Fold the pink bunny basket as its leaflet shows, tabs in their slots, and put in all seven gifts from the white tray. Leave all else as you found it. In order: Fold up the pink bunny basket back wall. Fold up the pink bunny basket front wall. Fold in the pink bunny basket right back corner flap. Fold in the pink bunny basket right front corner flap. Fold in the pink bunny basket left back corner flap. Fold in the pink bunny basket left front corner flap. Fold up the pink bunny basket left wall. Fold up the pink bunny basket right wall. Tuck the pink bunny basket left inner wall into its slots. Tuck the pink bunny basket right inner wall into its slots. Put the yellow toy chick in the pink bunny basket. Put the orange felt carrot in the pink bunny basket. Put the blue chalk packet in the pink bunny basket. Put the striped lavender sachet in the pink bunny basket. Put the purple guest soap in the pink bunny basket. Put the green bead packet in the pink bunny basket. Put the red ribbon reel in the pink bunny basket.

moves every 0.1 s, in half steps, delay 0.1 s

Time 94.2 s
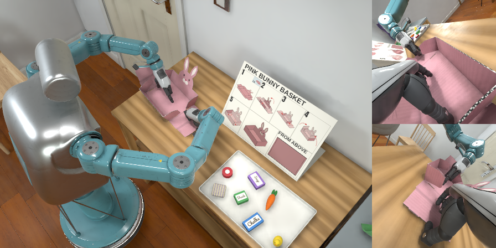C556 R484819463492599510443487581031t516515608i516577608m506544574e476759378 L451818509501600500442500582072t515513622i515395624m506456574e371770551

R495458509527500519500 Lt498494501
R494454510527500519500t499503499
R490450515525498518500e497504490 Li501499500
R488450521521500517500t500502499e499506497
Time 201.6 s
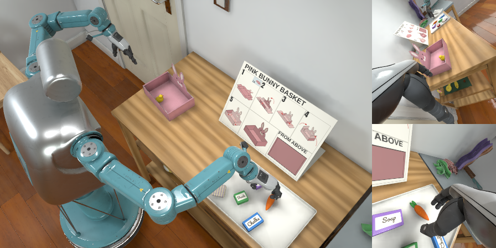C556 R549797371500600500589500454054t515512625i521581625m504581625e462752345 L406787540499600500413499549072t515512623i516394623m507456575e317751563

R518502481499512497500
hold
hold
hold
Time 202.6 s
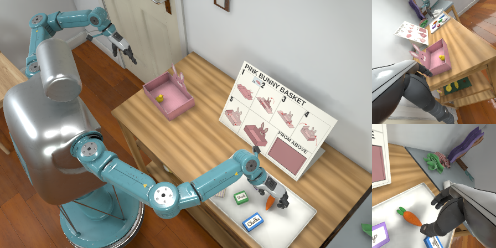C556 R553798367501600499584499445054t515512625i521581625m504581625e465752349 L406787541499600500413499549072t515512623i516394623m507456575e317751563

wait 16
R509526521500494500500t500502500i500498500m501498500
R514552540500490500500t500505500i500495500m501495500
R512560535500492500500i500495500
R505552515500496500500t500505500i500495500m500495500
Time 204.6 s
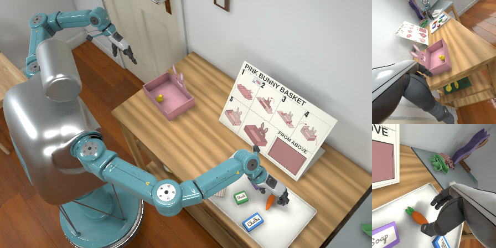C556 R555805372501600499586499449048t515515625i521578625m504578625e466753351 L406788541499600500413499549072t515512623i516394623m507456575e317751563

R501544503t500505500i500495500m500495500
R500538500i500495500m500495500
R502528501t500504500i500495500m500495500
R500518500t500505500i500495500m500495500
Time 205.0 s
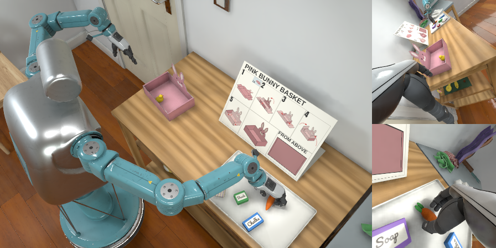C556 R555814373501600499587499450037t515520625i521572625m504572625e467756353 L406787541499600500413499549072t515512623i516394623m507456575e317751563

R500510500t500505500i500495500m500495500
Rt500505500i500495500m500495500
R500500500t500505500i500495500m500495500
Rt500506500i500495500m500495500
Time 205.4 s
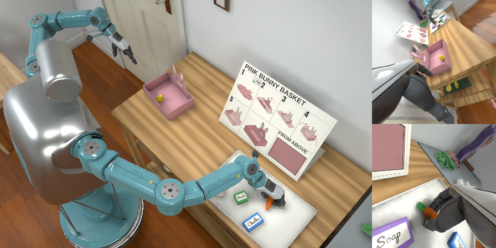C556 R555816373501600499587499450025t515526625i521566625m504566625e468757354 L406787541499600500413499549072t515512623i516394623m507456575e317751563

Rt500506500i500495500m500495500
Rt500503499i500499499m500499499
Rt500508498i500496499m500498499
Rt501513496i500493498m500497498
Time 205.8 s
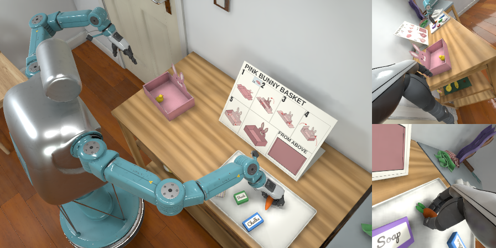C556 R555815373501600499587499450021t516527625i521564625m504564626e468757354 L406787541499600500413499549072t515512623i516394623m507456575e317751563

Rt501514496i500492498m500496498
Rt501514496i499491497m500494498
R499500497
hold
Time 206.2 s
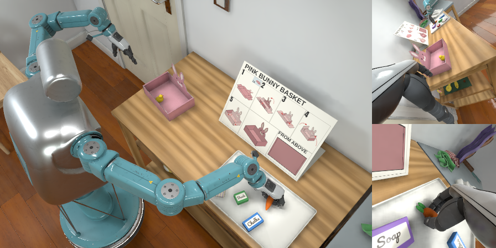C556 R555815373501600499587499450019t516529624i521563625m504564625e467757354 L406787541499600500413499549072t515512623i516394623m507456575e317751563

hold
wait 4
R500490500
R500478500
R499452502500498500500
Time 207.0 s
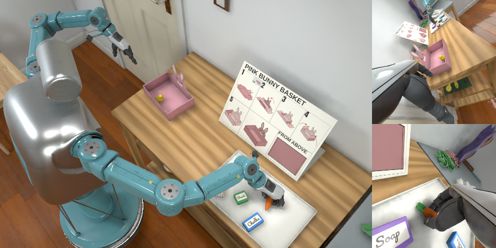C556 R555815372501600499587499450019t516529625i521563625m504563625e467757353 L406787541499600500413499549072t515512623i516394623m507456575e317751563

R493430508500494500500
R471430531498478499500e483476472
R447448559498462499500e473480459
R430468580500450500500
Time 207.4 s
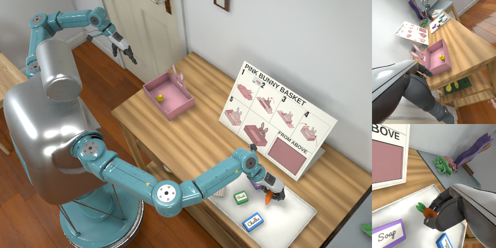C556 R553803375502600499590498456019t516529625i521563625m504563625e465753350 L406788541499600500413499549072t515512623i516394623m507456575e317751563

R423482588501444503500
R420486591501442503500
R420488591501442503500
R420488591502442501500
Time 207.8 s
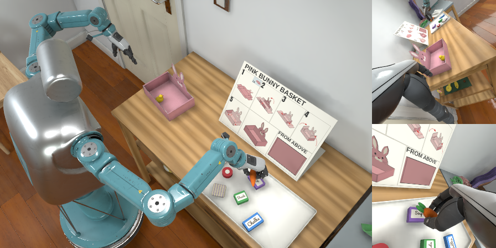C556 R537797393502600499600498493019t516529625i521563625m504563625e460752342 L406787541499600500413499549072t515512623i516394623m507456575e317751563

R419490593502442501500
R419490593501442503500
R419490593499442502500
R419490593499442502500
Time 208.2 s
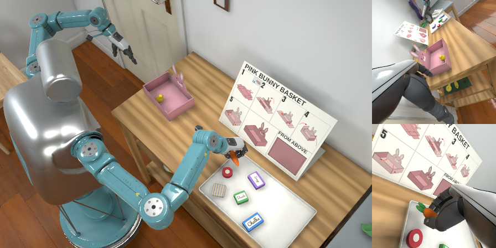C556 R520795412502600500594498535019t516529625i521563625m504563625e458752341 L406787541499600500413499549072t515512623i516394623m507456575e317751563

R419492593501442503500e519490522
R421496592501442503500
R421496592502442501500
R420498591502442501500
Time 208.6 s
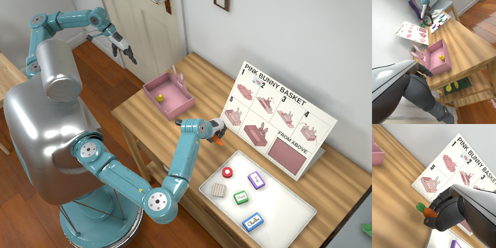C556 R504793432502600500571498570019t516529625i521563625m504563625e462751345 L406787541499600500413499549072t515512623i516394623m507456575e317751563

R420498591502442501500
R420498591501442503500
R421498592501444503500
R421498592500444500500e534494578
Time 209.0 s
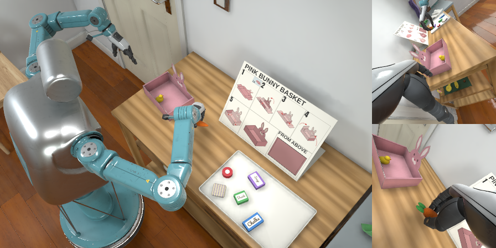C556 R486792451501600501536498593019t516529625i521563625m504563625e469751356 L406787541499600500413499549072t515512623i516394623m507456575e317751563

R423500592500442500500t500514496e532492590
R430502597502442501500e528498599
R439508601502444501500e522506609
R450514605500444500500
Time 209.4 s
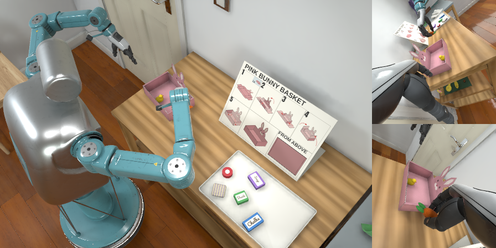C556 R471792471500600501494499600019t515529624i521563625m504563625e476750375 L406787541499600500413499549072t515512623i516394623m507456575e317751563

R460518609500444500500
R465522611502442501500
R471522607502446501500
R482514568503466499500
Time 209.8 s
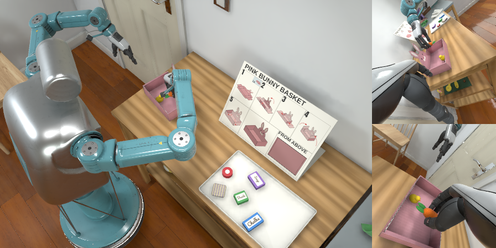C556 R461796494499600501454499589019t515529624i521563625m504563625e477754402 L406788541499600500413499549072t515512623i516394623m507456575e317751563

hold
hold
R501500498
hold
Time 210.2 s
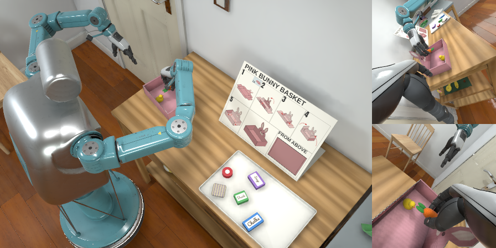C556 R459797503499600502441498581019t515529624i521563625m504563625e474756413 L406787540499600500413499549072t515512623i516394623m507456575e317751563

hold
hold
hold
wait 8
R500522500498500499500
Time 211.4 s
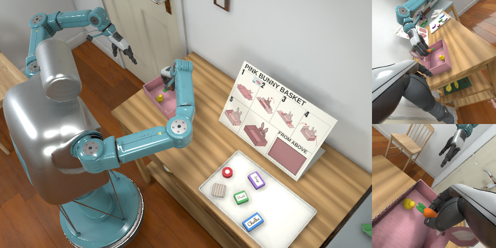C556 R459798503499600502442498581019t515529624i521563625m504563625e474756413 L406787541499600500413499549072t515512623i516394623m507456575e317751563

R500546500498502499500e500514500
R500556500
R501552498
R499550497
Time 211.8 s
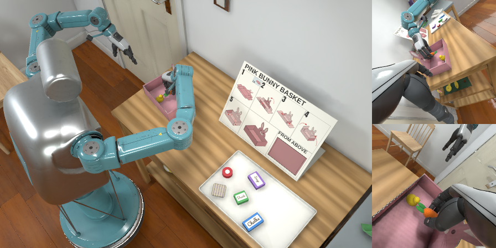C556 R459806503499600501442499582019t515529624i521563625m504563625e474759413 L406788541499600500413499549072t515512623i516394623m507456575e317751563

R500548500
R500536500
R500520500
R500508500
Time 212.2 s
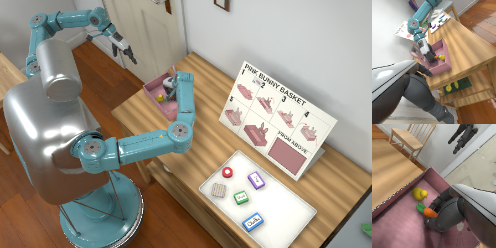C556 R459815503499600501442499582019t515529624i521563625m504563625e474764413 L406787541499600500413499549072t515512623i516394623m507456575e317751563

hold
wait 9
Rt501511497i500493498m500495498
Rt500504499i500497499m500498499
R500498500t500499500i500501500m500501500
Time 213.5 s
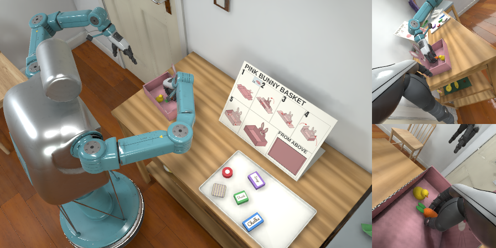C556 R459816503499600501442499582019t515529625i521563625m504563625e474765413 L406787541499600500413499549072t515512623i516394623m507456575e317751563

R500492500t500499500
R498476499t500499500i500502500m500502500
R496456499t500498500i500503500m500503500
R487438489t500495500i500505500m500506500e508462490
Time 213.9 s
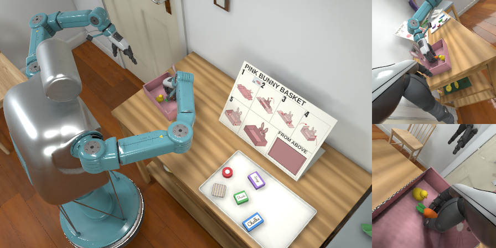C556 R459814503499600501442499582023t515527625i521565625m504565625e474764413 L406787541499600500413499549072t515512623i516394623m507456575e317751563

R480428475499504502500t500491500i500510500m500510500e512454475
R491430451499518502500t500487500i500514500m500514500
R510442429500536500500t500484500i500517500m500517500
R531458414500550500500t500487500i500514500m500513500
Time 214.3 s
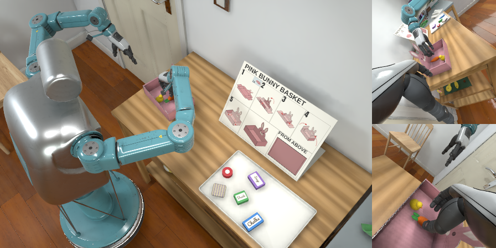C556 R456800497499600501447499585041t515519625i521575625m504575626e476755407 L406788541499600500413499549072t515512623i516394623m507456575e317751563

R543474407499556502500i500508500
R548484405499558502500
R550488406499558502500e485482389
R550492404499558502500e477486394
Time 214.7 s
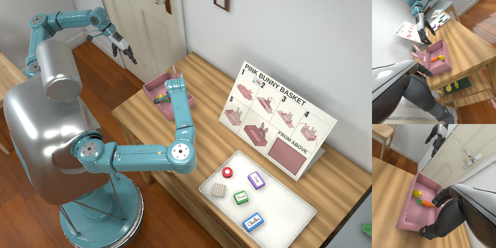C556 R464793478500600502483498599067t515506625i521588625m504588626e477750382 L406787541499600500413499549072t515512623i516394623m507456575e317751563

R550494404500558500500e470494400
R550498404498558499500e465500407
R550500406497558501500
R550500406500560500500
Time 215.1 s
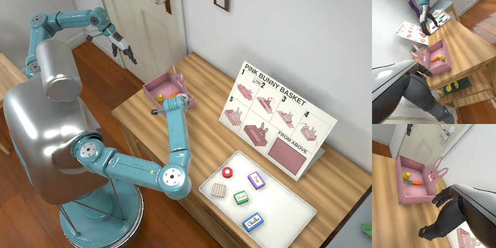C556 R475792457501600502526498597067t515505625i521588625m504588626e471749360 L406787541499600500413499549072t515512623i516394623m507456575e317751563

R550500406500560500500
R550500404498558499500
R550500404497558501500
R550500404497558501500
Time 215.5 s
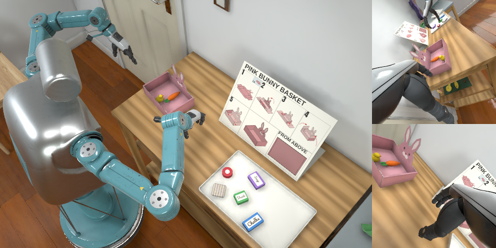C556 R486792437501600502564498576067t515505625i521588625m504588626e462750345 L406788541499600500413499549072t515512623i516394623m507456575e317751563

R550502406498558499500
R550502406498558499500
R550504404500558500500
R550506404500558500500
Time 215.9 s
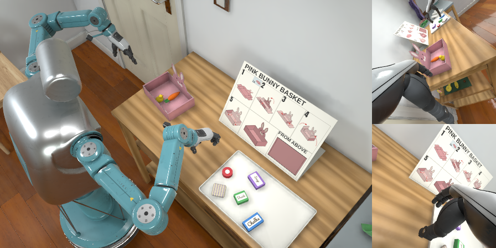C556 R496792417501600501591498542067t515505625i521588625m504588626e453752335 L406787541499600500413499549072t515512623i516394623m507456575e317751563

R550506404498560499500
R550508406498560499500
R550510406498558499500e489506489
R552510404498558499500e494506493
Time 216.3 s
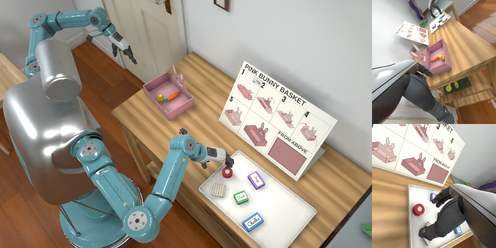C556 R507793396501600501600499500067t515505625i521588625m504588626e447752331 L406787541499600500413499549072t515512623i516394623m507456575e317751563

R551508406498558499500e501504498
R550508406498558499500e503500503
R550508406500558500500e509500505
R550510406500560500500
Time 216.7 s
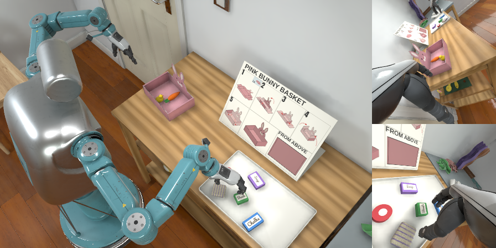C556 R517795376501600500591499458067t515505625i521588625m504588626e446753330 L406787541499600500413499549072t515512623i516394623m507456575e317751563

R551510406498558499500
R551510406498558499500
R547508411498554499500
R530506445498534499500
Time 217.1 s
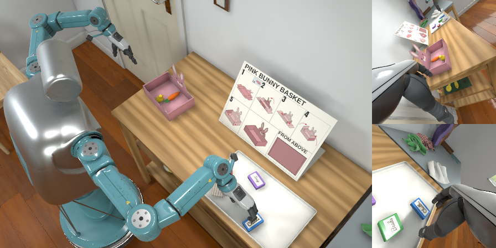C556 R528797355501600500565499424067t515505625i521588625m504588626e450753333 L406787541499600500413499549072t515512623i516394623m507456575e317751563

R512502481498512499500
R502500501
hold
hold
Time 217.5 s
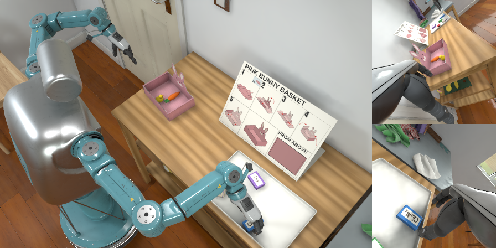C556 R531798348501600499552499415067t515505625i521588625m504588626e453753335 L406787541499600500413499549072t515512623i516394623m507456575e317751563

hold
hold
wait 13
R516526513i500499500m500498500
R529552524t500504500i500495500m500495500
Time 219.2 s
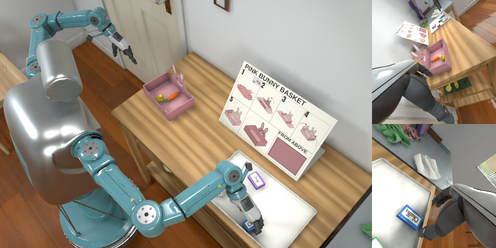C556 R532798348501600499553498415067t515505625i521588625m504588626e453753335 L406787541499600500413499549072t515512623i516394623m507456575e317751563

R524562520
R512552509i500495500m500495500
R502542501t500503500i500495500m500495500
R499536502t500503500i500495500m500495500
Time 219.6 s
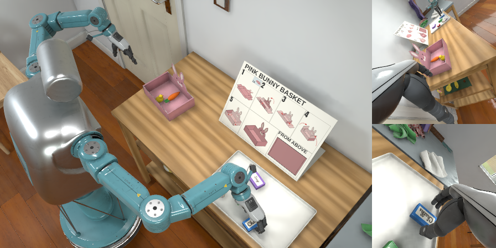C556 R536810352501600499553498415058t515509625i521583625m504582626e457755340 L406787541499600500413499549072t515512623i516394623m507456575e317751563

R499528502t500503500i500495500m500495500
R500520500t500503500i500495500m500495500
R500510500t500504500i500495500m500494500
Rt500504500i500495500m500494500
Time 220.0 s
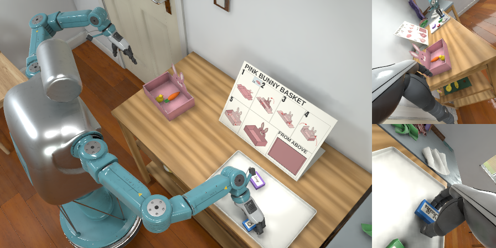C556 R536815352501600499553498415049t515512625i521576625m504576626e458756340 L406787541499600500413499549072t515512623i516394623m507456575e317751563

Rt500504500i500495500m500494500
Rt500505500i500495500m500494500
Rt500505500i500495500m500494500
Rt500501500i500495500m500499500
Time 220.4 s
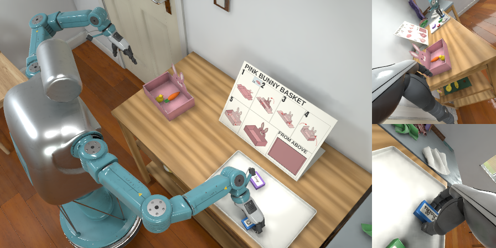C556 R536815352501600499553498415038t515517625i521570626m504569626e458756340 L406787541499600500413499549072t515512623i516394623m507456575e317751563

Rt500504499i500498499m500498499
Rt501510498i500496498m500497498
Rt501515497i500494498m500495498
Rt501515497i500492498
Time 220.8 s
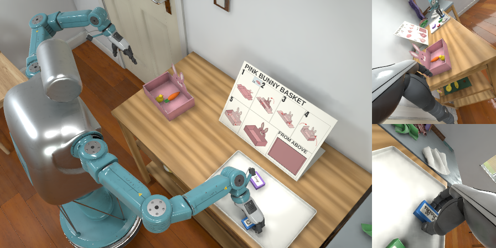C556 R536815352501600499553498415036t515518624i521569625m504568625e458756340 L406787541499600500413499549072t515512623i516394623m507456575e317751563

hold
R500496500
R500488500t500513498m500494498
R500472500
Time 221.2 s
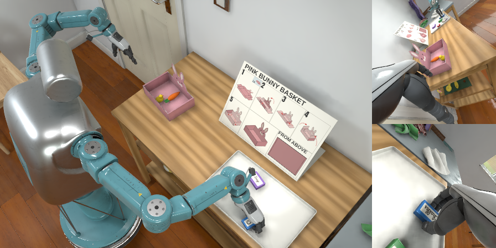C556 R536815352501600499553498415035t515519624i521569625m504568625e458756340 L406787541499600500413499549072t515512623i516394623m507456575e317751563

R499444502500498500500
R491428518500492500500
R471434553500482500500
R452452584500472500500
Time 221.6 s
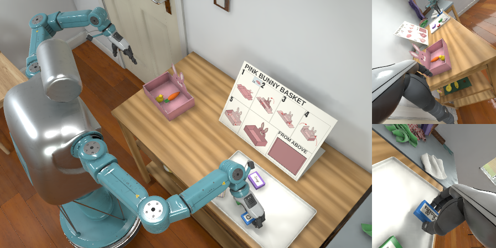C556 R534803355501600499556498417035t515518624i521569625m504568625e457754339 L406787540499600500413499549072t515512623i516394623m507456575e317751563

R440472605500464500500
R434482614500460500500
R433486618501458503500
R432488619501458503500
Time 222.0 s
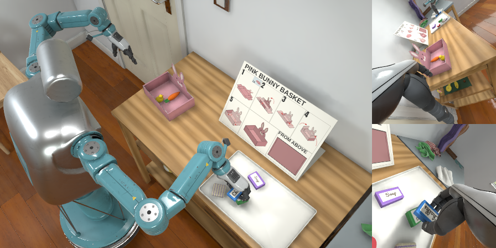C556 R522797377502600499576497435035t515518624i521569625m504568625e455753337 L406787541499600500413499549072t515512623i516394623m507456575e317751563

R432488619501460503500
R430488619501460503500e531492531
R430490619501458503500e534492539
R432488619500458500500
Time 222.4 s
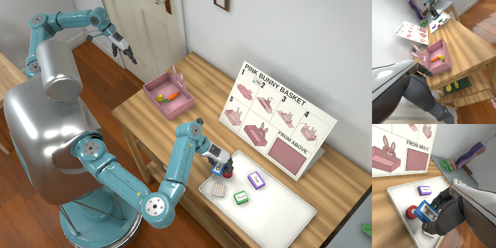C556 R508794402502600499592498460035t515518624i521569625m504568625e459753342 L406787541499600500413499549072t515512623i516394623m507456575e317751563

R432492619499458502500
R432494619501460503500
R432496619502460501500
R432498619502460501500e540494591
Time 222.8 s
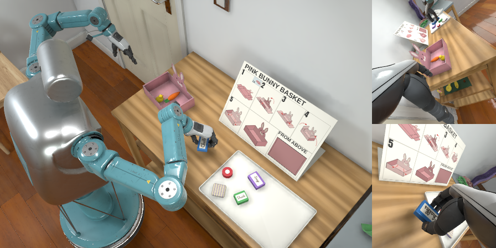C556 R493793427502600500599498489035t515518624i521569625m504568625e468752355 L406787540499600500413499549072t515512623i516394623m507456575e317752563

R433498618502458501500e533494597
R433498618500458500500e528494603
R433498618499460502500e523496607
R433498618501460503500e513496606
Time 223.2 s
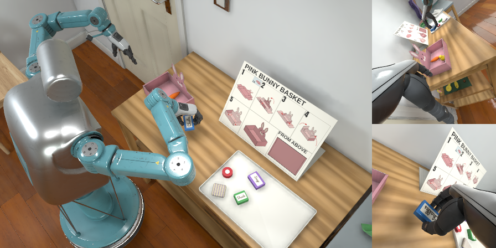C556 R479792452502600500598498519035t515518624i521569625m504568625e476752375 L406788540499600500413499549072t515512623i516394623m507456575e317752563

R435502618502458501500e505500603
R439514618502458501500e498506600
R449530620502458501500e491514595
R462532603502464501500
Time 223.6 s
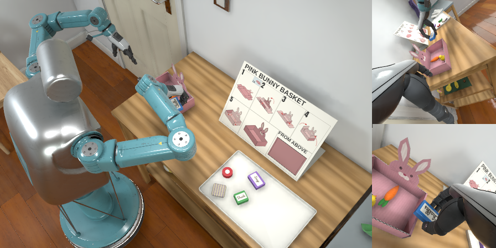C556 R466794478501600500588499548035t515518624i521569625m504568625e478751398 L406788541499600500413499549072t515512623i516394623m507456575e317752563

R480520557
R496506516503494499500
hold
hold
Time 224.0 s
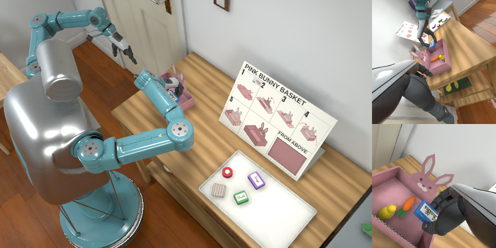C556 R462798488501600501581498559035t515518624i521569625m504568625e476754409 L406787540499600500413499549072t515512623i516394623m507456575e317751563

hold
hold
R500500500
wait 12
R506522507
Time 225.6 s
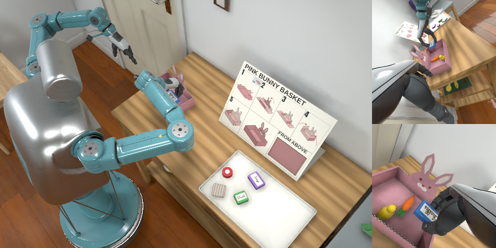C556 R462798488501600501581498558035t515518624i521569625m504568625e476754408 L406787541499600500413499549072t515512623i516394623m507456575e317751563

R512544513
R511554511
R504552506500502500500
R500550500
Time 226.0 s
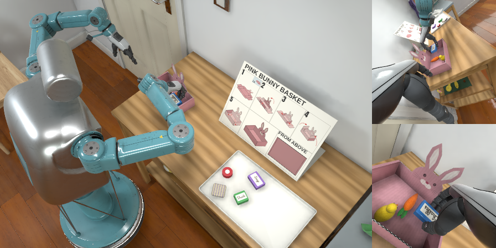C556 R464806490501600501581498558035t515518624i521569625m504568625e476758409 L406788541499600500413499549072t515512623i516394623m507456575e317752563

R500548500500500500500e498520499
R500536500
R500522500
R500508500
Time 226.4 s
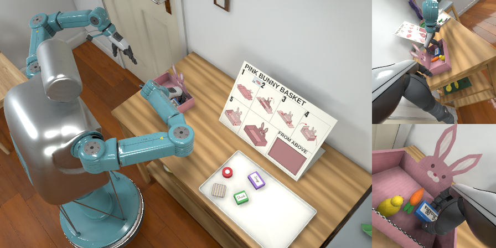C556 R464815490501600501581498558035t515518624i521569625m504568625e475763409 L406787541499600500413499549072t515512623i516394623m507456575e317751563

hold
hold
hold
R500500500
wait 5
R500500500t500512498i499493499m501495499
R500502500t500505500i500497500m500498500
R500500500t500499500i500501500m500501500
